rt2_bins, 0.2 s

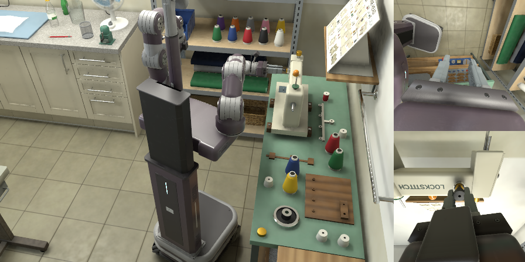R 604 -173 232, 38 -93 0, 91 37 -19, 24. L 298 251 327, 13 3 -99, 97 22 14, 44. Base. Camera -1084 -850 1418, 60 44 -67, 56 -82 -4

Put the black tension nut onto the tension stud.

0 128 128 128 161 53 122 254 128 128 128 128 128 128 136 128 128 128
